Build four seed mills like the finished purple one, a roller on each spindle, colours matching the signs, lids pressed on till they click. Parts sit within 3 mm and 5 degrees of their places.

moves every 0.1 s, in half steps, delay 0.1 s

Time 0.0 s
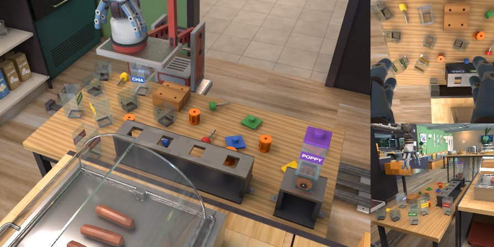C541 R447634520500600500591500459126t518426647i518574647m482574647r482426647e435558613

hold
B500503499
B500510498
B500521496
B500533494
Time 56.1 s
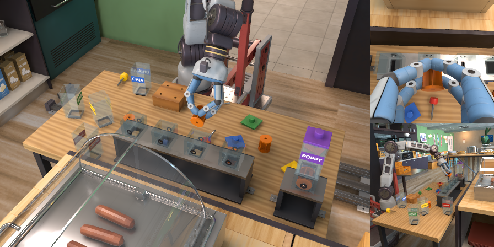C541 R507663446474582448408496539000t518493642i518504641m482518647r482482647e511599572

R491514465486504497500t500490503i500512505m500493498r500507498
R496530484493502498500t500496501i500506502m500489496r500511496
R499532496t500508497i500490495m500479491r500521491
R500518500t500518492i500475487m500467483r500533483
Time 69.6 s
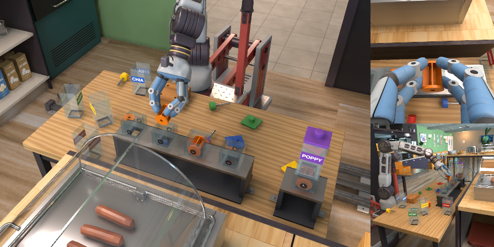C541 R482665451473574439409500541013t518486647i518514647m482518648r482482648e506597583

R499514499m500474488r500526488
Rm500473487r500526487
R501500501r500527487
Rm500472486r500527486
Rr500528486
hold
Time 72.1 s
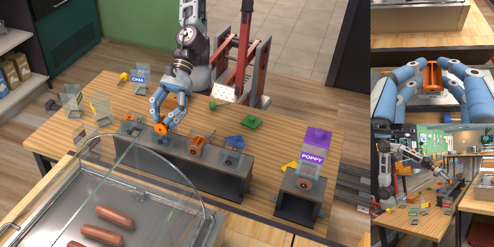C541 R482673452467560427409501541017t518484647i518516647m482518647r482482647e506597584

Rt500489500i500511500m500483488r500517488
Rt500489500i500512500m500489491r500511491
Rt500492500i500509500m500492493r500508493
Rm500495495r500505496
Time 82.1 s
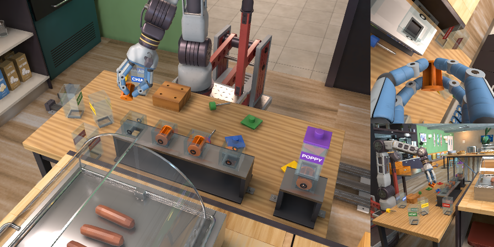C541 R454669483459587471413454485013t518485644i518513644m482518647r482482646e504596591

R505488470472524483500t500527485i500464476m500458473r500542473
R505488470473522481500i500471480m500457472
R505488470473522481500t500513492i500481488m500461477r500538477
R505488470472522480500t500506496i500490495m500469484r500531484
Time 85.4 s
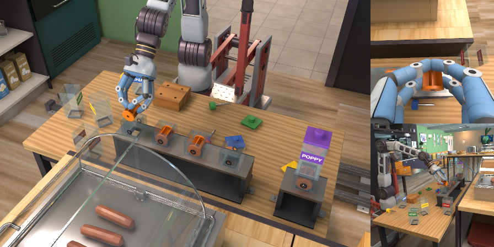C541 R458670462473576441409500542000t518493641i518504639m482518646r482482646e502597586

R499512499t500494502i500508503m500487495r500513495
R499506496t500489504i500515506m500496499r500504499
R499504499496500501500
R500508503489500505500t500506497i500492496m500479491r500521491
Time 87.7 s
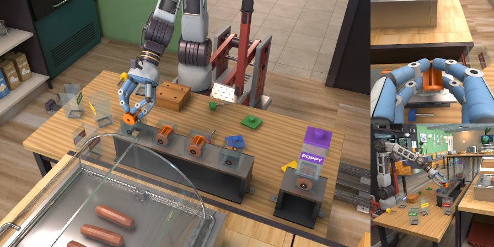C541 R458674463469565431409500542007t518487643i518510643m482518647r482482646e504596590

Rt500522489i500470483m500464480r500536480
Rt501526485i500464477m500457472r500542472
Rt500517490i500477484
Rt500511494i500485491m500463479r500537479
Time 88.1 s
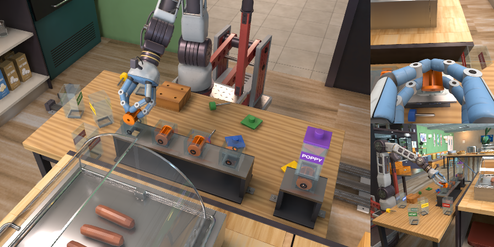C541 R458674463469565431409500542000t518494640i518503639m482518647r482482646e504596590

Rt500504498i500493497m500471486r500529486
Rt500498501i500502502m500480492r500520492
Rt500491503i500511505m500490496r500510496
Rt500489504i500516506m500496498r500504498
Rt500487504i500517505m500500499r500499499
Rt500484503i500519503m500509500r500490500
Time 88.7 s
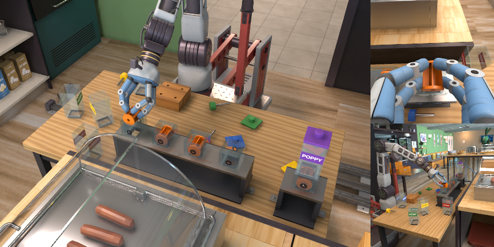C541 R458674463469565431409500542011t518485643i518512644m482518646r482482646e504596590

Rt500482502i500518502m500515501r500484501
Rm500515501
Ri500507500
Rt500498500
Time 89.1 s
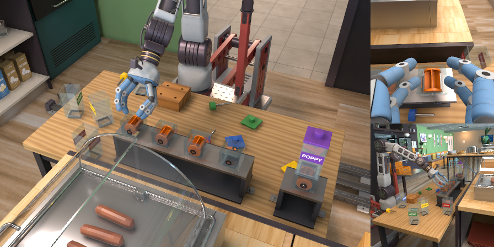C541 R458674463469565431409500542052t518466647i518533647m482530647r482469647e504596590

hold
Rt500501500
hold
Ri500499500
Rt500501500
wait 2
R501476499
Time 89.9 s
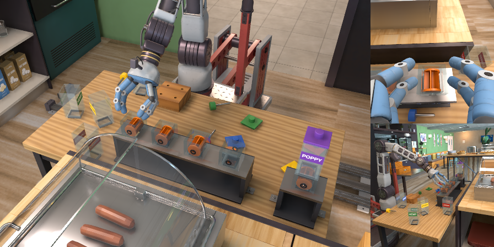C541 R458674463469565431409500542054t518465647i518535647m482534647r482466647e504596590

R503454500
R513456504
R527480507503498503500
R551504509510492510500
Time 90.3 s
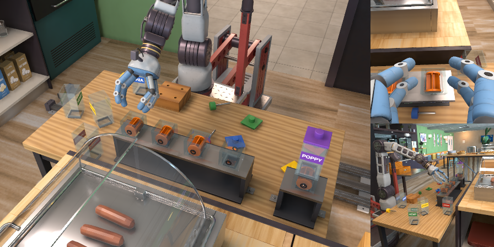C541 R459667463469565431409500542054t518465647i518535647m482534647r482466647e504596592

R569518514515488516500
R570522515519484523500
R562520512522482526500
R554520509525482526500
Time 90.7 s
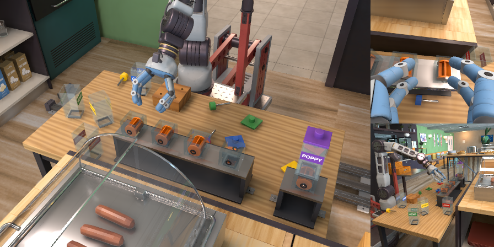C541 R472670466466568435407484533054t518465647i518535647m482534647r482466647e506596595

R548518509527480524500
R545516509527480524500
R545516509527480524500
R547516508527480524500
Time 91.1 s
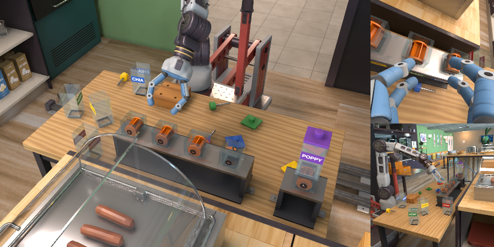C541 R482674468461573443408463515054t518465647i518535647m482534647r482466647e507596593

R547516508528478523500
R547516505529478522500
R545516503529478522500
R547516502528478520500
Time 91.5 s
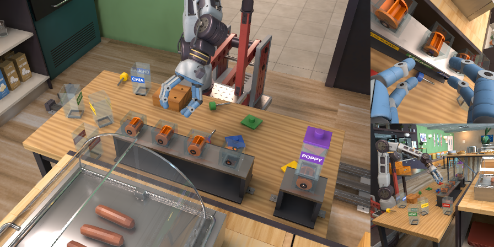C541 R491677470457576452415448493054t518465647i518535647m482534647r482466647e508596589

R545516501528478520500
R547516499529478519500
R545520498529478519500
R545518495529478519500
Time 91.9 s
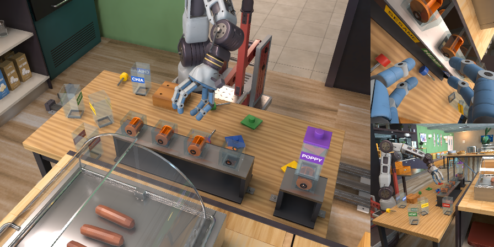C541 R500680470453579460426440469054t518465647i518535647m482534647r482466647e510597583

R544518494531478517500
R545518492531476517500
R544518491531476515500
R544520488531478515500
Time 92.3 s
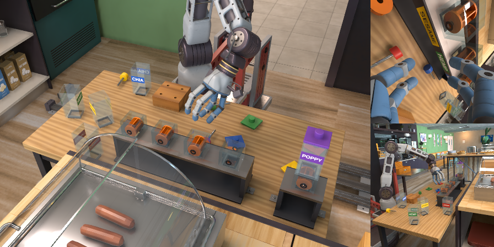C541 R509684469449580469441441445054t518465647i518535647m482534647r482466647e515599574

R544520488531478515500
R544520485531478515500
R543518484532476513500
R541520482532476513500
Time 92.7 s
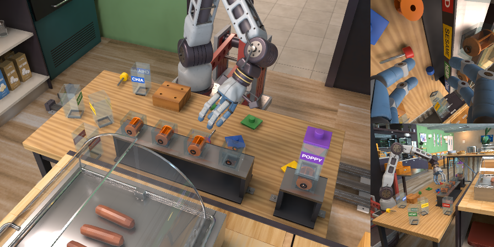C541 R518688467445580478457450425054t518465647i518535647m482534647r482466647e520603565

R541518482532476510500
R541520479532478510500
R540520478532478510500
R541520477532478510500
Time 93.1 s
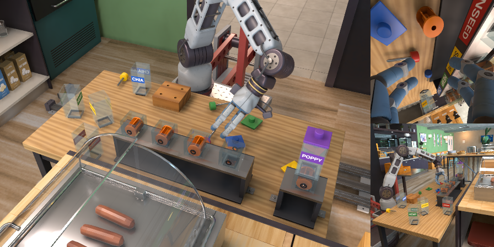C541 R526692463441580487474467409054t518465647i518535647m482534647r482466647e527608554

R541520477534478509500
R547524471534478506500
R553528468532478508500
R553532468527482505500
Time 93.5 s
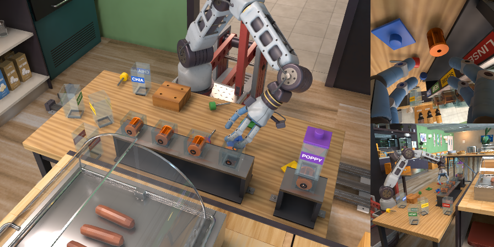C541 R535696458438578497490488401054t518465647i518535647m482534647r482466647e534616543

R547538471521486505500
R523542481
R503542492504496501500
R493524498
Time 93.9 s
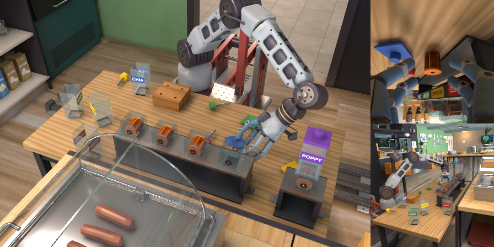C541 R543704454436576501499500400054t518465647i518535647m482534647r482466647e541627534

hold
hold
R494512500t500501500i500499500m500499500r500501500
R492526500500502500500t500502500i500498500m500498500r500502500
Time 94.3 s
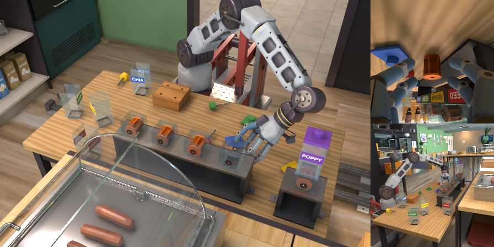C541 R542706453436577501499501400054t518465647i518535647m482534647r482466647e541627533

R486532500t500503499i500496499m500496499r500504499
R483528500t500508498i500488497m500488497r500512497
R480520500t500502500i500498500m500498500r500501500
R483512500t500506499i500492499m500492499r500508499
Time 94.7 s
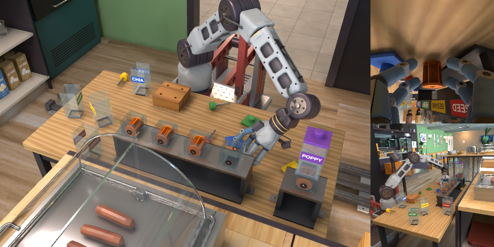C541 R539712453436576502498501400041t518471646i518528645m482527645r482473645e540628532

R487504501t500499501i500501501m500501501r500499501
R492502500t500503501i500497501m500497501r500503501
Rt500505501i500496501m500496501r500505501
Rt500509500i500492501m500491500r500509500
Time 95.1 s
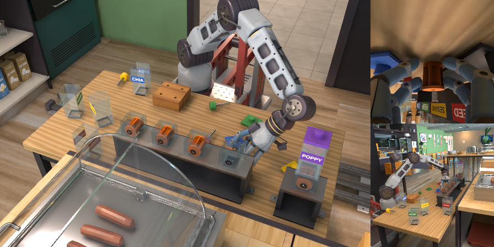C541 R536713453436576501499501400037t518473647i518526646m482526646r482475646e539628532

Rt500510500i500489500m500490500r500507500
R499502501t500505500i500495500m500500499r500500499
Rt500505500i500495500m500500499r500500499
Rt500508497i500488496m500485495r500515495
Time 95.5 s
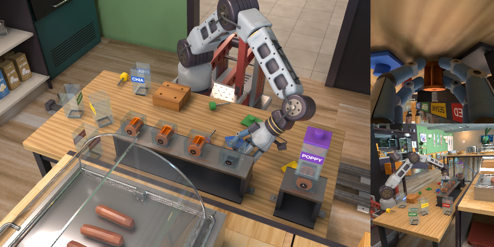C541 R536713453436577501499500400020t518483647i518518647m482523647r482478647e539628532

Rt500519491i500472486m500467486r500532486
Rt500526484i500461475m500455474r500543475
Rt500519489i500472482m500459476r500540477
Rt500512494i500483490m500466482r500533483
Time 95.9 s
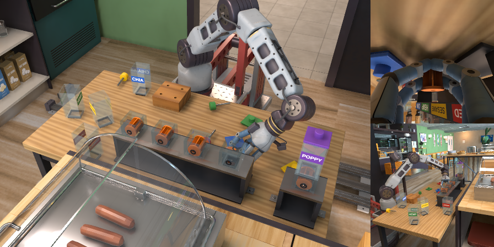C541 R536713454436577501498501400000t518493642i518503640m482518646r482482646e539628532

Rt500505497i500492496m500475488r500525489
Rt500498500i500502501m500484494r500516494
Rt500492503i500511505m500495499r500505499
Rt500492503i500511504
Rt500498501i500503501m500490497r500510497
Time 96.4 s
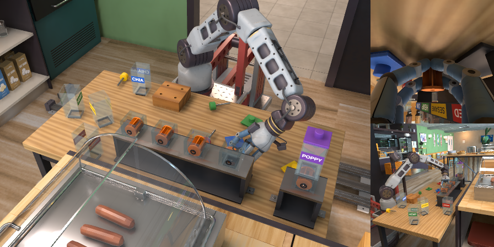C541 R536713454436576501498501400000t518490643i518506642m482518646r482482646e539628532

R500484500t500511495i500486493m500477490r500522490
R500456500499502499500t500520490i500473485m500466482r500534482
R500434500490506496500t500519490i500475485m500463479r500537480
R499432501479514495500t500511494i500484491m500467482r500533483
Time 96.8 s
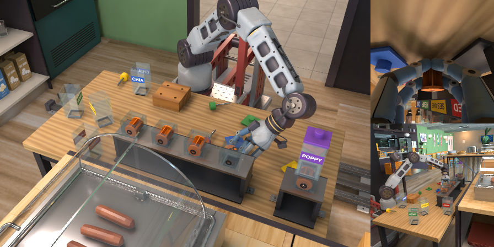C541 R536709453436577501498500400000t518493642i518504641m482518647r482482646e539627533

R499440501472522494500t500504498i500494497m500476489r500524489
R500452503468524492500t500497501i500503502m500486495r500514495
R499462501466524491500t500491503i500512504m500495498r500505498
R500468503468524490500i500511504
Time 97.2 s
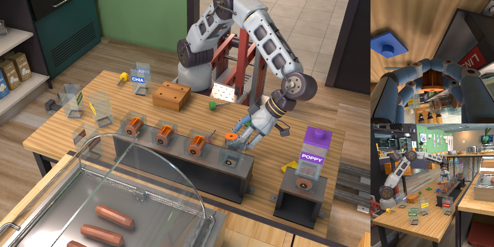C541 R536697453439579496485483403000t518492643i518504641m482518647r482482647e536620539

R500468500469526488500t500498501i500504502m500490497r500509497
R500468500469526488500t500511496i500486494m500478491r500522491
R500470500469526488500t500521489i500471483m500464480r500535481
R499468501469526488500t500522487i500469479m500459474r500541475
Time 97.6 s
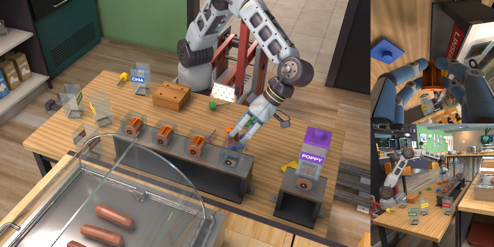C541 R536691453444582488466464413005t518488644i518509644m482518647r482482646e533615544

R499468501470526487500t500513492i500481488m500464479r500537479
R499468501470524487500t501506497i500490495m500472486r500528487
R500468503470524487500t501499500i500499500m500481492r500519492
R500468503472526485500t500493503i500509504m500491497r500509497
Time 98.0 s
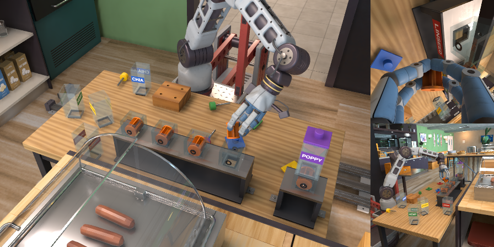C541 R536684453448583480448451430000t518493642i518503640m482518647r482482646e530611550

R499470501472526483500t500491503i500512504m500495498r500505498
R500470500472526483500i500510504
R500468500472526483500t500506498i500493497m500483493r500517493
R499470496472526483500t500519491i500475487m500469484r500531484
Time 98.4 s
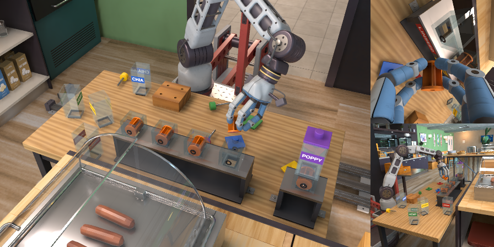C541 R536678453453584472431446451013t518484645i518513644m482518647r482481646e527608556

R496470493473526481500t500527485i500465476m500457472r500543473
R495472489473526481500t500518489i500475483m500458474r500542474
R493476484473526481500t500511493i500484490m500465480r500535481
R492480480475526480500t500505497i500493496m500473487r500527487
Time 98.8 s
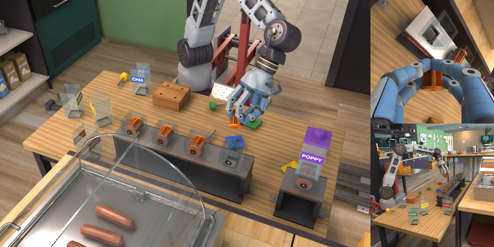C541 R536672452458584465418449475000t518493641i518503640m482518647r482482646e524605560

R490486476476524478500t500498500i500502501m500483493r500517493
R492488474475524477500t500491503i500511505m500493498r500507498
R492492472475526477500t500490503i500513505m500495498r500505498
R492492472476526478500t500498501i500503502m500488496r500512496
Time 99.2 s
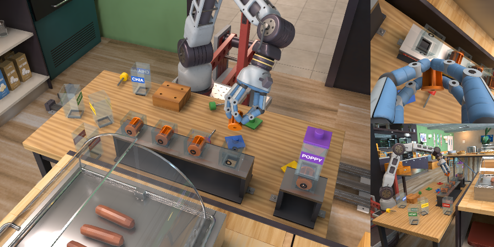C541 R534669447464583457409459499001t518490642i518506641m482518647r482482646e522604561

R491494470476524478500t500514494i500482491m500472487r500528487
R490494473476524476500t500526486i500466478m500459474r500541475
R488494470478524474500t500523487i500469478m500457471r500543472
R489492466478524474500t500515491i500479486m500460475r500540476
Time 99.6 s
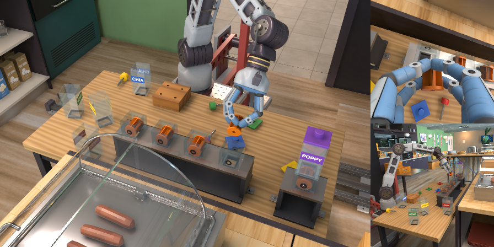C541 R533667441468580450405476522000t518493641i518503640m482518647r482482646e521604561

R488492459481522477500t500508496i500487493m500468483r500533483
R485490453483520480500t500502499i500496498m500476489r500524490
R485498456487514484500t500495502i500505503m500486495r500514495
R493512473t500489504i500513506m500495499r500505499
